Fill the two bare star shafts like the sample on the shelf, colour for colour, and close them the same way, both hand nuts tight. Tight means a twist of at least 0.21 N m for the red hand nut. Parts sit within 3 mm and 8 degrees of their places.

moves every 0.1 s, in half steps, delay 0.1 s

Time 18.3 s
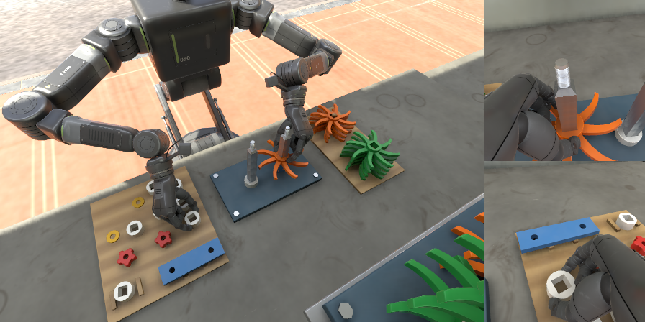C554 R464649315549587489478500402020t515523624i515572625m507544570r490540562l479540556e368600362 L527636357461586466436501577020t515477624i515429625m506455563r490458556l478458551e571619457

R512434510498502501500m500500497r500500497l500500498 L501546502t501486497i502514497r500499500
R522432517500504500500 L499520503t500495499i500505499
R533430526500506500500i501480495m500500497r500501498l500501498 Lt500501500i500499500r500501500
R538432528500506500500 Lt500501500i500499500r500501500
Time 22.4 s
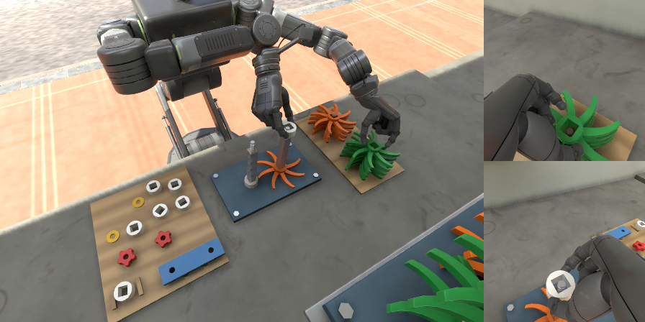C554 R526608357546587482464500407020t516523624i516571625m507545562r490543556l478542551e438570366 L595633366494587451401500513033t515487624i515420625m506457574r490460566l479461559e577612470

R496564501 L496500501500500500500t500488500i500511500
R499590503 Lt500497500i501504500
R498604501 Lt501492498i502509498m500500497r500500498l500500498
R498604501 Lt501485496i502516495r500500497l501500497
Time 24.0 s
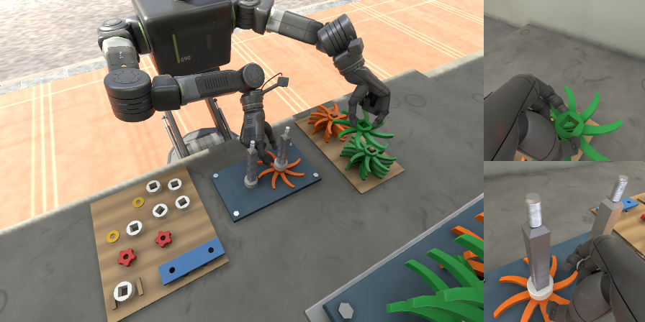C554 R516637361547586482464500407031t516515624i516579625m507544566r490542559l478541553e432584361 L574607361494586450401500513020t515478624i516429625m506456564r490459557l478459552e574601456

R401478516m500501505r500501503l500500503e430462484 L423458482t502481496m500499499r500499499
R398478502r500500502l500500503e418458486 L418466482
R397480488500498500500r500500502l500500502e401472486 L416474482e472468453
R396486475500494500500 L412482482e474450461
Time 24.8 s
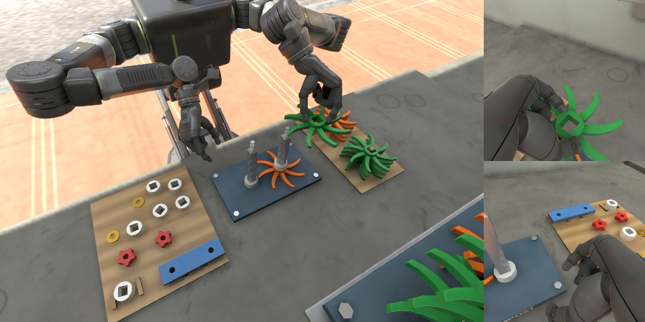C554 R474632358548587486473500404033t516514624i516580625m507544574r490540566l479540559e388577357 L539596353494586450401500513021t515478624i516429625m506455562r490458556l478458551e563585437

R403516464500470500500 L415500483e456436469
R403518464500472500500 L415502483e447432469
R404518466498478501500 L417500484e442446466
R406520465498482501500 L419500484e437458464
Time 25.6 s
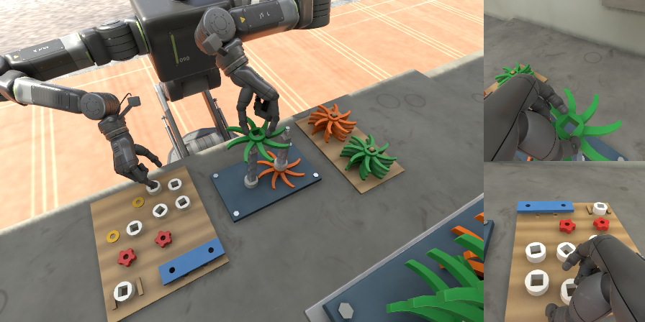C554 R434641344550586502503500400033t516514624i516580625m507544574r490540566l479539560e334591391 L506598346494587450401500512021t516478624i516429625m506455562r490458556l478458551e542564424

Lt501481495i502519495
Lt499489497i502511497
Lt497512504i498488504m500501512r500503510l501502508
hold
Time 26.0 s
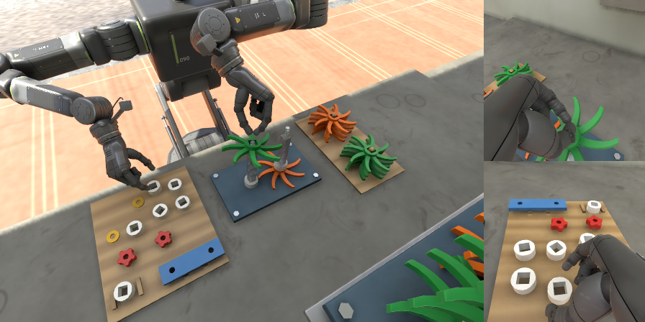C554 R431642342550586502503500400033t516514624i516580625m507544574r490540566l479539560e332592393 L504598345494587450401500513000t518460620i517447621m506455562r490457556l478458551e541564423

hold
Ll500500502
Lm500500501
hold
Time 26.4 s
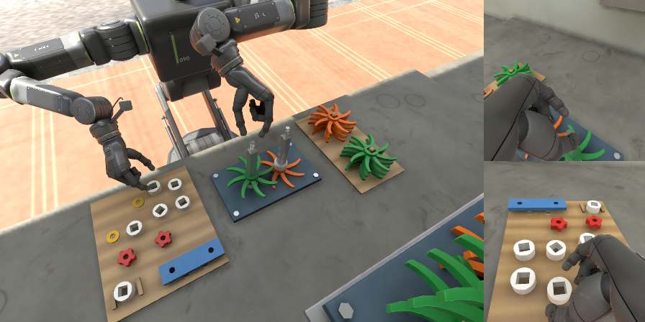C554 R431642342550586501503500400033t516514624i516580625m507544574r490540566l479539560e332592394 L504598345494587450401500513014t515474624i515433625m506456574r490460566l479460559e541564423

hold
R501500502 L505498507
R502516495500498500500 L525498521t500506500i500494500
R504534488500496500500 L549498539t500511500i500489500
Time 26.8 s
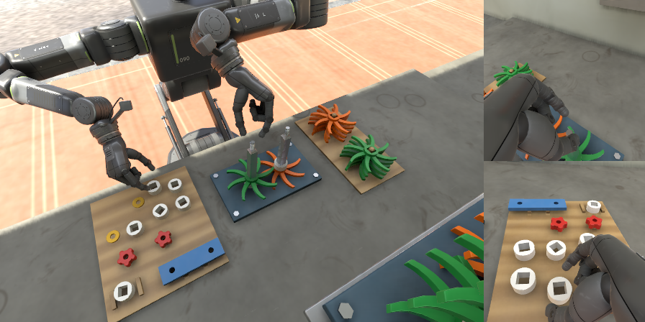C554 R431642342550586501503500400033t516514624i516580625m507544574r490540566l479539560e332592393 L504598345494587450401500513015t515474624i515432625m506456574r490460566l479460559e541564423

R505540490 L572498556t500511500i500489500
R503534497t499503501i499497500 L583498567e577502567
R501518502t499508501i499492500 L586496570e573500575
Rt500512500i500488500 L586496570e571508580
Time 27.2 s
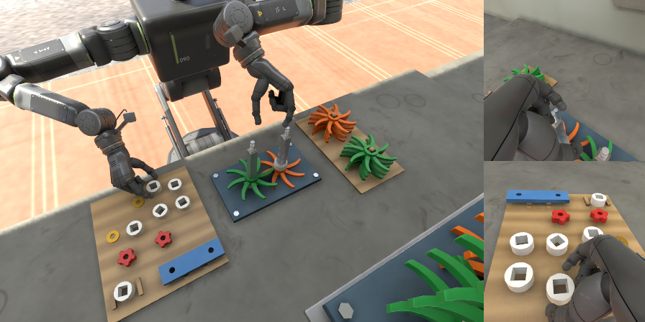C554 R431650340550586503505500400032t515514624i515579625m507544574r490540566l479539560e333592391 L518598356494586450401500513032t515485624i515421625m506456574r490460566l479460559e555565434

Rt500504499i500496499 L586504568500506500500e570518589
R500494500t501509498i501491498m500500498r500501498l500501498 L586512568500512500500e568524600
R503472501t501516496i502484496m500500497r500500497l501500497 L575524563502522499500
R505446502t502520495i503481495m500500497r500500497l501500497 L564534557502532499500
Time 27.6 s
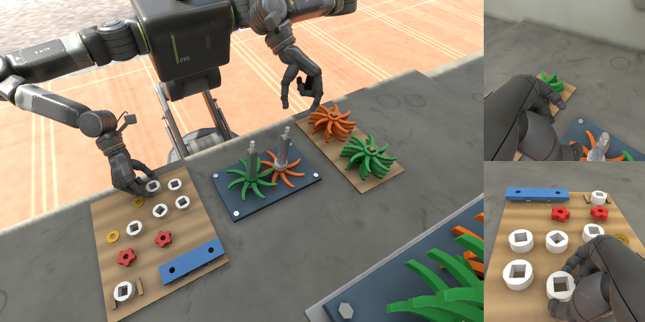C554 R431651340550586503505500400022t515521624i515572625m507544573r490540565l479539559e333592391 L536599370491586450401500517033t515486624i515420625m506456574r490460566l479460559e570568453

R525428503i503481495m500500497r500500497l501501497 L549538546500536500500
R546422504m500500497r500500497l501500498 L539538536500538500500
R569424506m500500497r500500497l500500498 L534540532500538500500
R582428507m500500497r500500497l500500498e559460431 L531540531500538500500
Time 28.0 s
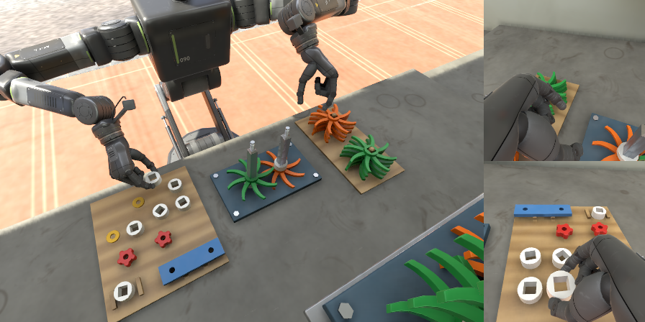C554 R436637340550586502505500400020t515523624i516571625m507544569r490540561l479540555e335590388 L547607380480587454409500541033t515486624i515420625m506456574r490460566l479460559e580578475

R586430508 L534540532500538500500
R584430507m500500497r500501498l500501498 L537542535500538500500
R584430507 L547546544500538500500
R584430507m500500497r500501498l500501498 L557550553500534500500
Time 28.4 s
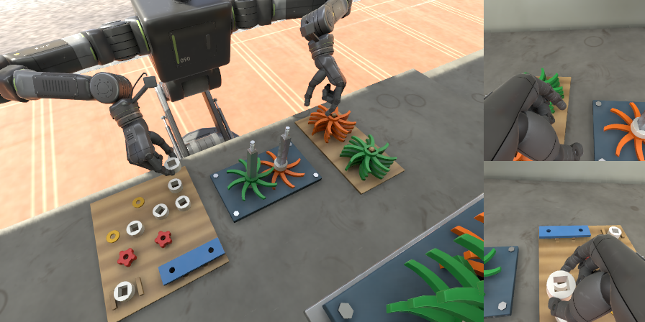C554 R454623341550587502505500400020t515523624i516571625m507544566r490540558l479540553e349581374 L553617387468587462424500565033t515486624i515420625m506456574r490460566l479460559e582586494

R585430509 L568550562500526500500
R585432509500502500500e588446467 L571544563500518500500
R586436508m500501499r499501499l500501499e593446474 L565534559
R588444507e593454480 L551524549
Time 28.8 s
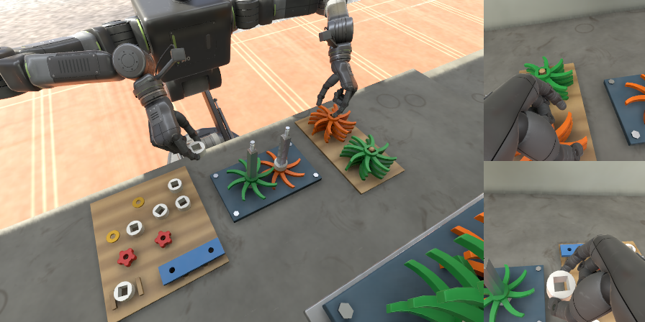C554 R472608343550587502504500400020t515523624i516571625m507544563r491541557l478541551e368571365 L567627399460587470438499579033t515486624i515420625m506456574r490460566l479460559e579590512

R595460507e596464483 L528514530
R598470506e602470487
R592486506e595482492
R575498506e580492496
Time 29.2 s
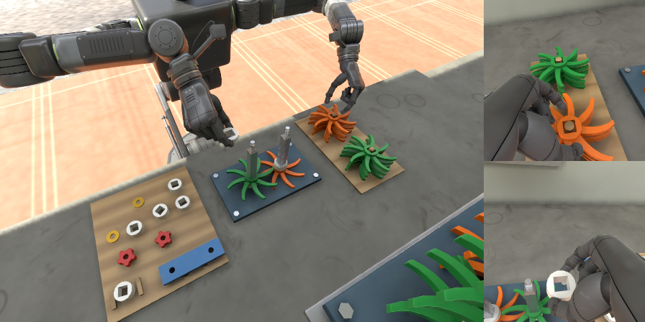C554 R493599344549587502504500400020t515523624i516571625m507545562r490542556l478542551e389562361 L575631406460587470439500579033t515486624i515420625m506456574r490460566l479460559e576591519

R544502505e549496499
Re518494502 L498494501
R496498501 L496498501
hold
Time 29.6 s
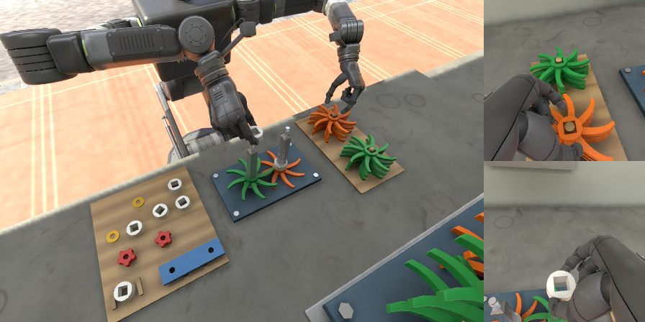C554 R504599345550587502504500400020t515523624i516571625m507545562r490542556l478542551e400561361 L575631406460587470439500579033t515486624i515420625m506456574r490460566l479460559e576591519

hold
hold
L498498501
L497498499
hold
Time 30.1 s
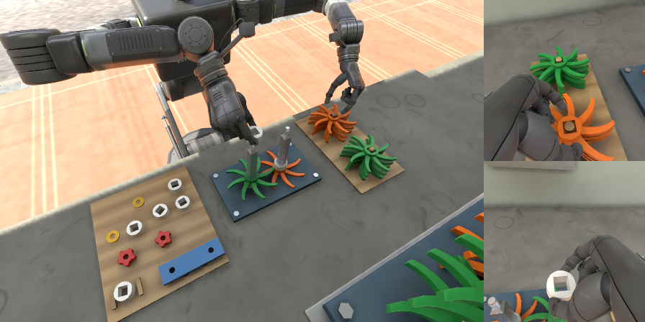C554 R504599345550587502504500400020t515523624i516571625m507545562r490542556l478542551e400561361 L574631406460587470439500579033t515486624i515420625m506456574r490460566l479460559e576591519

Rt503519496i501481495r500501500
hold
hold
R496520501 L502516495
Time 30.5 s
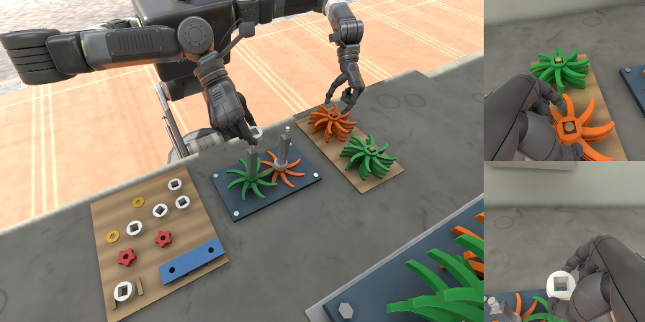C554 R504599345550587502504500400020t517523624i514571625m507545562r490543556l478542550e400561361 L574631405460587470439500579033t515486624i515420625m506456574r490460566l479460559e576591519

R494542502 L506534487
R496552500 L504540488
R497544499 L500532494t500496500i500503500
R496538501t500519495 L498516501497500499500t500491500i500508500
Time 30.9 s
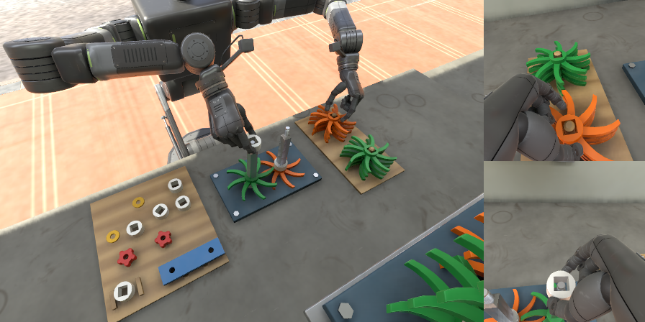C554 R504608345550587502504500400020t517523624i514571625m507545562r490543556l478542550e399564359 L576638403460587470439499579033t515486624i515420625m506456574r490460566l479460559e577592516

R497540503 Li500509500
R496564501 Lt501494499i501506499m500500499
R498588501 Lt501486497i502513497m500500497r500500497l500500498
R498598501 Lt501479495i502519495
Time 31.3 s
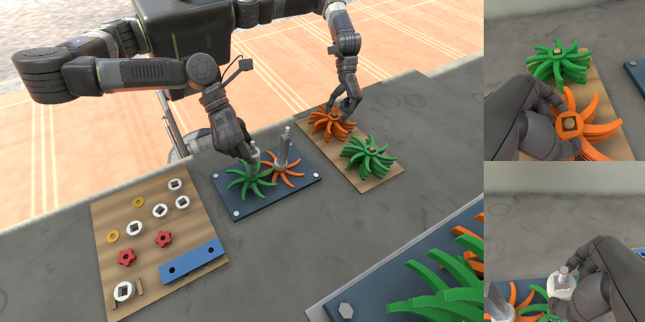C554 R504620345550587502504500400020t516523624i514572625m507545562r490543556l478542550e400569358 L576640404460587469439501579022t516479624i515427625m506456574r490460566l479460559e577592517

R498588501 L498494501m500500497r500500497l501500497
R496568501e509530495 L496474501i502519495m500500497r500500497
R496544501t500514497i502485497e507518497 L496448500m500500497r500500497l501499498
R496520501t500505499i501495499 L489426493m500500497r500500497l500500498
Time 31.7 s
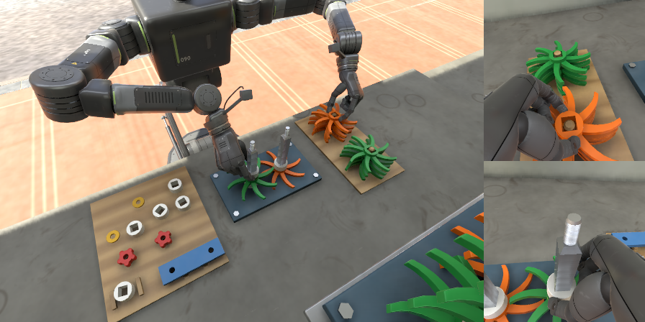C554 R504637345550587502504500400020t516523624i514571625m507545562r490543556l478542550e402579356 L576637403460587469439501579020t515477624i515429625m506456569r490460562l479460556e577592517

Rt500499500i500501500 L478416483
Rt500499500i500501500 L461418465m500500497r500499497l500500498
R496496500t500498500i500501500 L448424453e517478442
R481478501t500498500i500502500 L443430447m500500497l500499498e516472434
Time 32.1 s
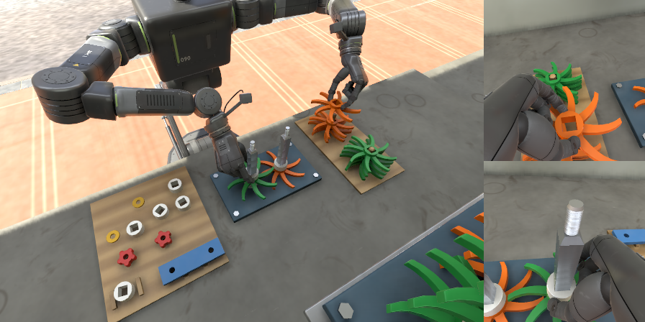C554 R503639345550587502504500400023t516521624i514574625m507545562r490543556l478542550e402580355 L570620398461587469439501579020t515477624i515429625m506456566r490459558l479460553e578590513

R461458500t500494500i500505500m500499502r500499502l500499501 L440428444500500500500
R433456498t500493500i500506500m500499506r500497503l501497503 L439432446m500499498r499499499l500499498
R412466493t500495500m500500507r500498506l500499504 L436434445
R402486484i501502500m500500506l500499503 L433442442
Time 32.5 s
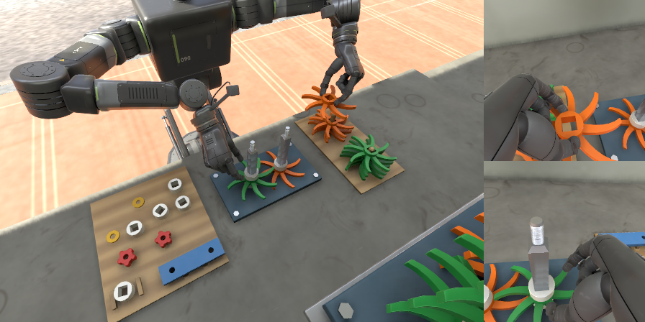C554 R493632344550587502504500400032t515515624i514579625m507544566r490540558l478540553e394577356 L558606386460587470439500579020t515477624i515429625m506456563r490459557l478459551e581584498

R403506475m500500505r500500503l501499505 L432452438t502481495r500499499l500499500e495466412
R407522469500506500500m500499504r500500502l501499504 L430468434e489464414
R409530464500512500500r500500502l501500504 L426478430
R414532464500520500500m500500502r500500502l500500502 L424490430
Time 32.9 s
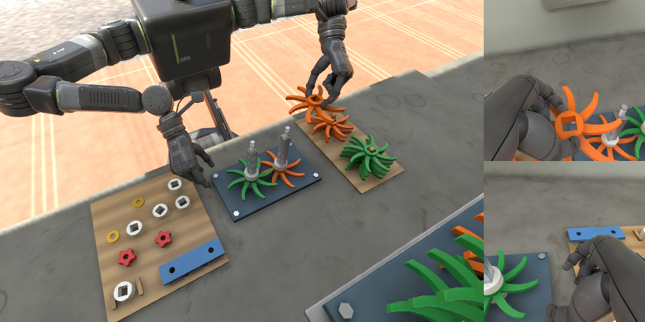C554 R473634338550587500501500400033t515513624i515580625m507544573r490540563l479539558e373579361 L543598372460587470439500579020t515477624i515429625m506455563r490458556l478458551e580577479

R417534467500528500500r500500502 L425500432
R430528473500530500500r500500502e470514516 L435502441
R448520481500528500500 L449502455e475488441
R473508491 L472502476e483488466
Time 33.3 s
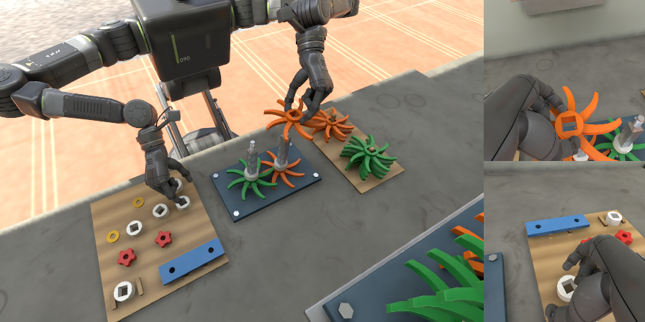C554 R457641331550586491482500402033t515513624i515580625m507544574r490540566l479539559e361584366 L529598359460587470439500579020t515477624i515429625m506455563r490458556l478458551e575573461

R491500499498506501500
hold
hold
hold
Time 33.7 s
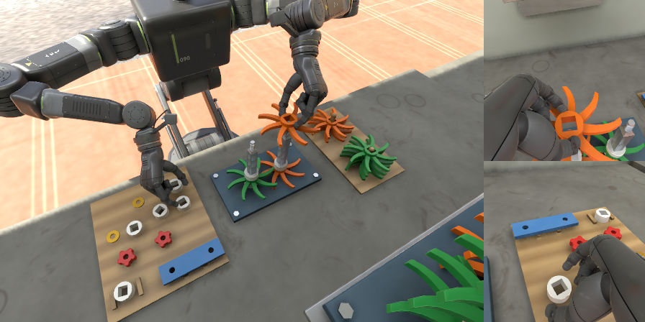C554 R455642330549586488477499403033t515513624i515580625m507544574r490540566l479539559e360584366 L526598357461587469439500579020t515477624i515429625m506455563r490458556l478458551e573572457

hold
R501498502 L501496502
R503498503 L501496504
hold
hold
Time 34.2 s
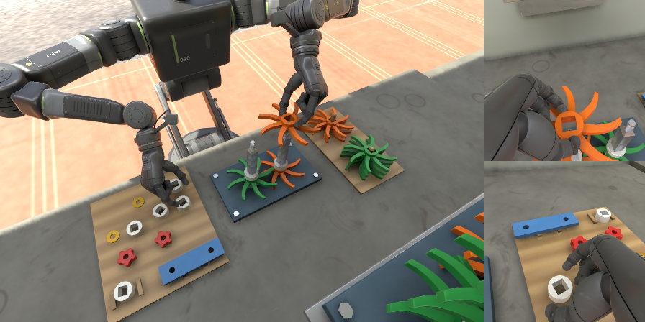C554 R455642330549586488477499403033t515513624i515580625m507544574r490540566l479539559e360584366 L527598357460587469439500579020t515477624i515429625m506455563r490458556l478458551e573572457

hold
R496516491503498501500 L500520504498496501500
R495534481503496501500 L500540506497492503500
R496540484 L500548506499494503500
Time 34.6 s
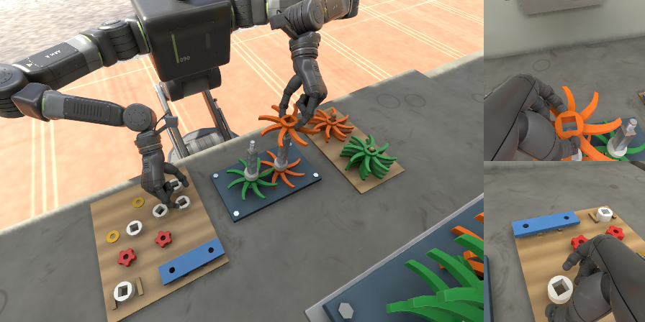C554 R455644329549587490478500402033t515513624i515580625m507544574r490540566l479539559e360585366 L527601357461586468438501578020t515477624i515429625m506455563r490458556l478458551e573573457

R498534494t500503500i500497500 L501544504
R501518502t500508500i500492500 L499540503
Rt500512500i500488500 L499542503
Rt500502500i500498500 L499562503e504526500
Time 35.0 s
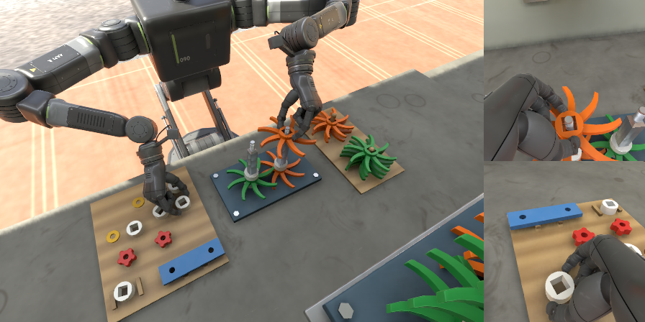C554 R455651327549587490479501402025t515518624i515575625m507544574r490540566l479539559e361588366 L527611357461586467436500577020t515477624i515429625m506455563r490458556l478458551e575578458

Rt500507499i501493499m500500498r500500498l500500499 L501584504e504536499
Rt501514497i502486497m500500497r500500497l501500497 L501594502e503542497
R500494500t501519496i502482496m500500497r500500497 L501590502
R498478501m500500497r500500497l501501497 L499570503
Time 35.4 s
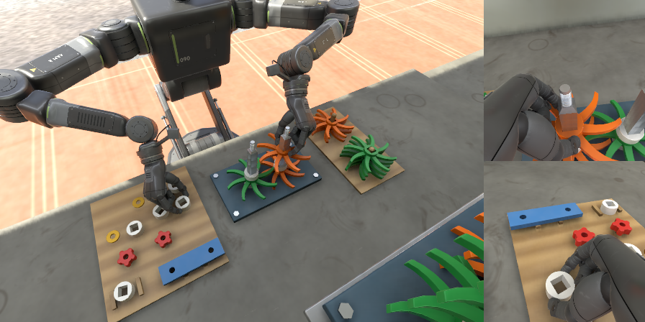C554 R455650327549587490479501402020t515522624i516571625m507544572r490540564l479539557e361588365 L527629357461586467436500577020t515477624i515429625m506455563r490458556l478458551e576585457

R501460502t502520495i502481495m500500497r500500497 L500546504t502485497i502514497
R509440507m500500497r500500497l500500498 L499520503t501495499i501505499
R519428512500502500500m500500497r500500497l500500498 Lt500501500i500499500
R534424517500504500500i502480495m500500497l500501498e534462487 Lt500501500i500499500
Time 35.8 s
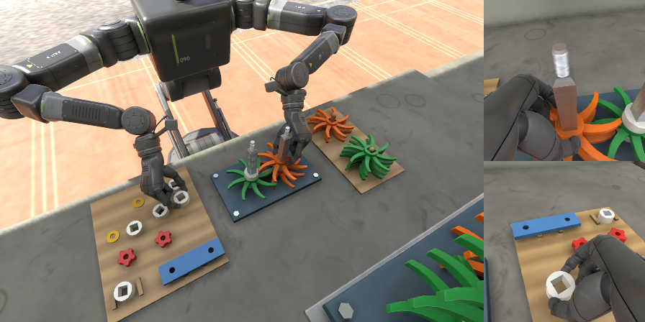C554 R456641328549587490479500402020t515523624i515571625m507544568r490540560l479539555e360585366 L527638357460586467436500577021t515478624i515428625m506455563r490458556l478458551e576591457

R546426521500506500500m500500497r500501497l500501498e549456482 L503494503t500502500i500499500
R552428523500506500500 L516476513t500502500i500498500
R552428525500506500500m500501497l500501498 L531456527t500507500i500494500m500500502r500501501l500501501
R552426525500508500500 L552452542500496500500m500501506r500503503l500500503e521474561
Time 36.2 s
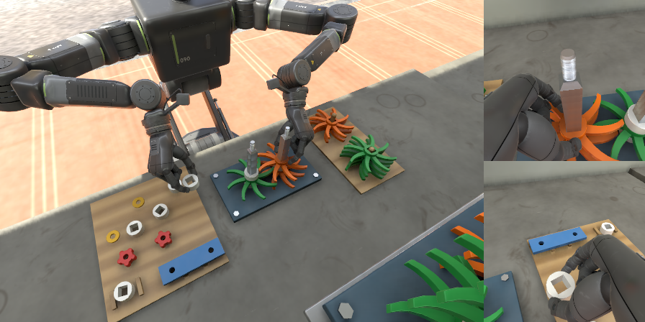C554 R465626332548587488475501403020t515523624i514571625m507544565r490541557l479541552e369577363 L529635359461586467436500577025t515480624i515425625m506455563r490458556l478458551e576590458

R552426525500508500500r500501499l500501499 L569462553500490500500r500502506l500501504e521482573
R554428524500506500500 L575474545500480500500m500500506l501502506e514490561
R554430524500506500500 L570482527500470500500m500500506r500500503e507494536
R556436524500506500500r499502499 L560490512502466499500r500500502l500500502e502496512
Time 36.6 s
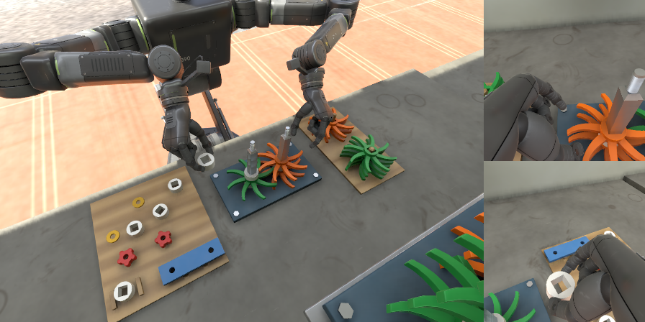C554 R477611337547587485470501405020t515523624i514571625m507545563r490542556l478542551e382568361 L543628367464586463428500570033t515486624i515420625m506456570r490460562l478460557e580587472

R561442526500506500500 L551494504502464499500r500500502l500500502e499498498
R567452530 L548494501500464500500r500500502e496494491
R572464533497504499500 L546496502500464500500r500500502e498498490
R575476534 L549496501502464499500r500500502l501501501e496498484
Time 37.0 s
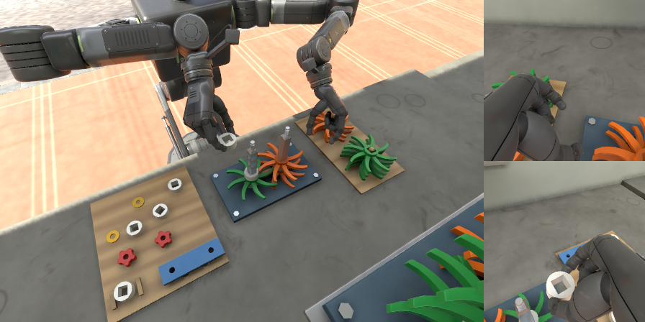C554 R491600342547587484466501406020t515523624i514571625m507545563r490543556l478542551e397559361 L555627368475586455413500549033t515486624i515420625m506456574r490460565l478460559e580586473

R579486534 L558498500501464497500
R580494536 L568500498501464497500
R580504536 L581506499502466499500
R579504534 L591508498500474500500
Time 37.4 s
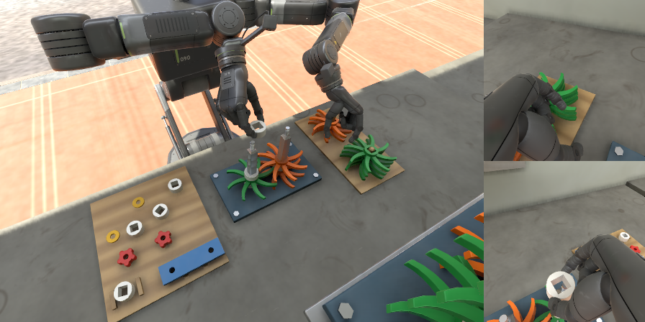C554 R508598350547587482465500406020t515523624i514571625m507545563r490543556l478542551e416556364 L570627367488587451403500524033t515486624i515420625m506456574r490460566l479461560e580586471

R577504535 L596512498500482500500e503506507
R563500530 L585514500e503506507
R545500522 L568510500499496498500e502506506
R521498511 L536504499e501504502
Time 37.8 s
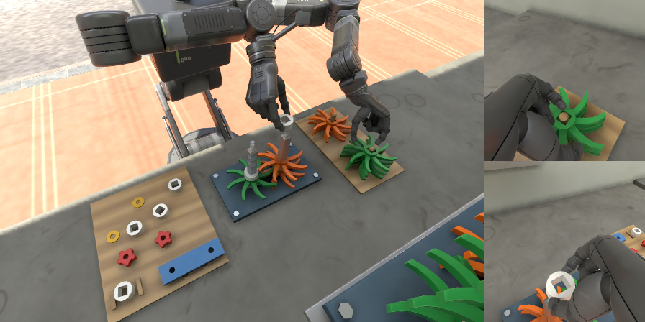C554 R524599356546587482465500406020t515523624i514571625m507545563r490543556l478542551e432557369 L589630367493587451401499513033t515486624i515420625m506456574r490460566l479461560e580587472

R503498503 L509498501
L498496501
hold
hold
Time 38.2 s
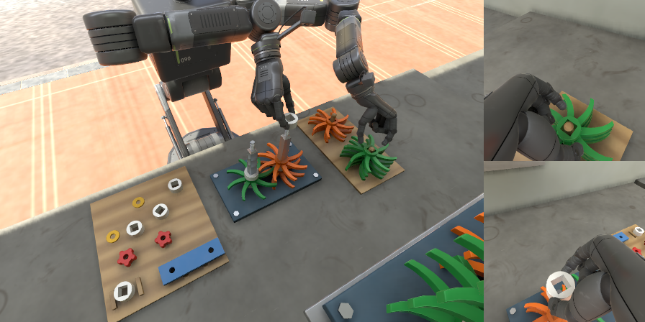C554 R526599357547587482465500406020t515523624i514571625m507545563r490543556l478542551e435557370 L592631367494587450401500513033t515486624i515420625m506456574r490460566l479461560e580588473

hold
L496498500
R494498500
hold
hold
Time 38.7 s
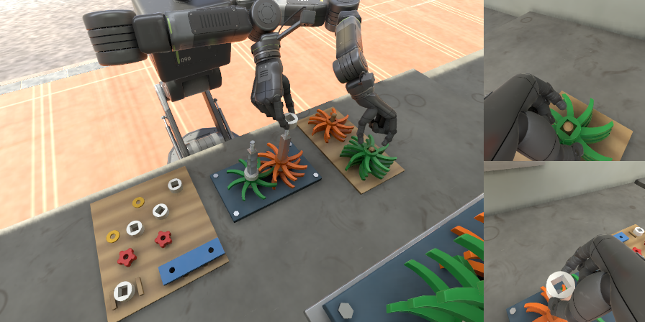C554 R525599357547587482465500406020t515523624i514571625m507545563r490543556l478542551e435557370 L592631367494587450401500512033t515486624i515420625m506456574r490460566l479461560e580588473

hold
R499518503500504500500 L506516500500502500500
R501538504500506500500 L514534497
R501546502t500519495 L515540499
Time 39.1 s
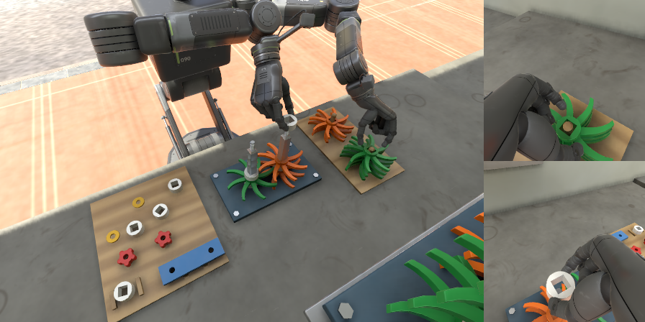C554 R525602357546587481463500407020t515523624i514571625m507545563r490543556l478542551e435558370 L593634367493587450401500513033t515486624i515420625m506456574r490460566l479461560e580588473

R499542503 L506532498t500497500i500502500
R496534501 L498516501t500492500i500508500
R496534501 Lt500488500i500511500
R496550501 Lt500496500i500504500l500500499
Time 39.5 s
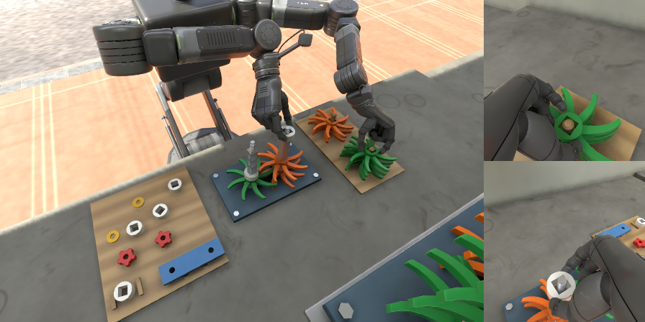C554 R526611357546587481463500407020t514523624i514571625m507545563r490543556l478542551e437562369 L595640366493586450401500513026t515482624i515425625m506456574r490460566l479461560e580591472

R498572501 Lt500491498i501508498m500500498r500499498l500500498
R499582503 Lt501486497i502514497m500500497r500500497l501500497
R497576503 L498494501t500488497i501511498m500500497r500500497
R496558501 L498476501t500487497i501512498m500500497r500500497l501499497
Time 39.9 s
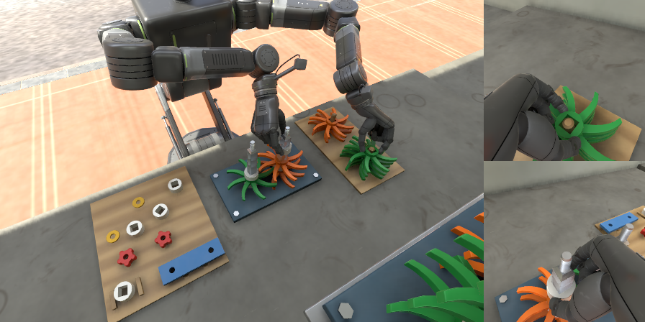C554 R526626357546587481463500407020t514523624i514572625m507545563r490543556l478542551e439569367 L595640366493587450401500513021t516478624i516429625m507456571r490460564l479461558e580591472

R498538501t502514497i503485497 L496452500t500493499i500506499m500500497r500500497
R496516501t501505499i501495499 L487428499t501496499i501504499m500500497r500500497l500500498e498472494
Rt500499500i499500500 L475418497t501495499i501506499m500500497r500500497l500500498e496466491
R498498501t500499500i499501500 L456420491t501492499i501508499m500500497l500500498e494466483
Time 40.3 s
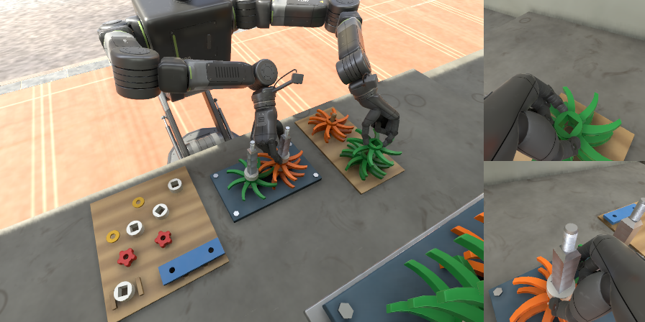C554 R526633357546587481463500407021t514522624i515573625m507545563r490543556l478542551e440574367 L594629366493586450401500513021t515478624i515428625m507456568r490460560l479461555e580588472

R494496502t500498500i500501500 L437426485t501490498i501510498m500500497r500499497l500499498e491470471
R478478508t500498500i500502500 L425428483t501488498i501512498m500500497l500499498e488466468
R455460517t500494500i500505500m500500502r500499501l500499501 L423434484t502486497i502514497m500499498
R428454529t500493500i500506500m500499506r500499502 L423430484t502484496i502515496r500499499l500499499
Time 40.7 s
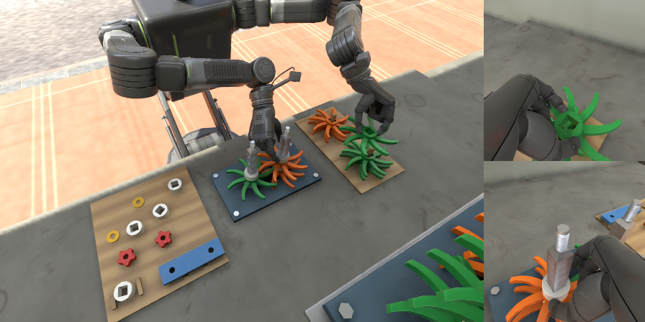C554 R523631358546587481463500407025t514520624i514575625m507545563r490543556l478542551e439573366 L581614363493587450401500513021t515478624i515429625m507456564r490459557l479459552e579581468

R405470538t501495500i501504500m500498507r500498506l501498505 L422436485m500499499
R397474533m500499507r500499504l501499503 L418440482t502480495i502519495r499499499l500499499
R393476521m499500505r500499506l501499505 L414448481r499499499e473466452
R392478502r500499505l500499504 L411460480e468464448
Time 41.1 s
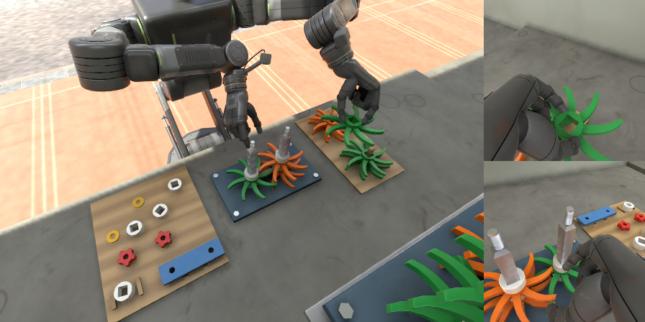C554 R504624365547586481463500407032t515514624i515580625m507543571r490541561l478540555e426566363 L564601359493587450401500513021t515478624i516429625m507455563r490458556l478458551e575574459

R392482485501498502500m500500502l500499504 L407470480
R397492471501486502500r500500502e368494490 L404482478
R400510463501474502500 L402492479
R414522464500468500500 L400496480
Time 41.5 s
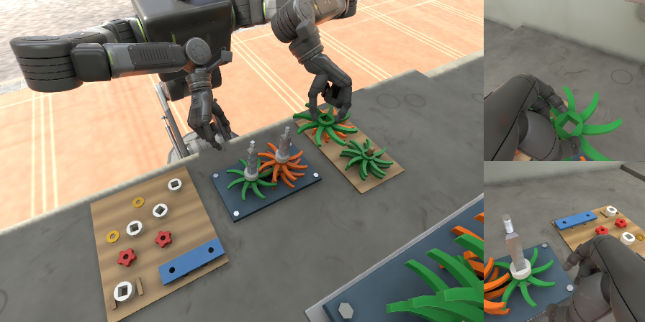C554 R482622361547587484469500405032t515514624i515580625m506543574r490540566l478539559e402563360 L545596355493587450401500513021t515478624i516429625m507455563r490458556l478458551e567568448

R426532468500464500500 L400502478
R433536470500462500500 L404502478e446490441
R430540467500462500500 L405504480e440488444
R422546463500466500500 L405502480e436492445
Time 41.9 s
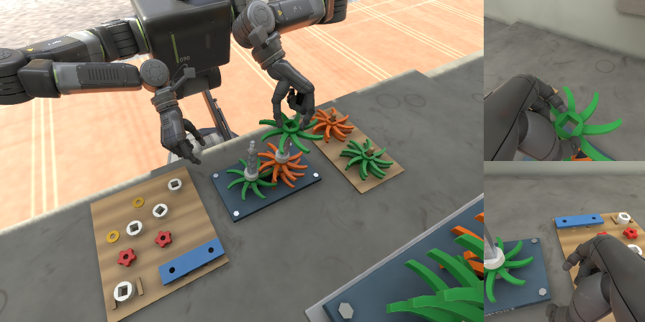C554 R466630354550587498496500400032t515514624i515580625m506543574r490540566l478539560e371572363 L524597350494587450401500513021t515478624i516429625m507455563r490458556l478458551e557566435

R417546463500474500500 L410498483e436494449
R421548466500484500500 L427502487e444496459
R436540471 L450500491
R464522484498498501500 L477498496
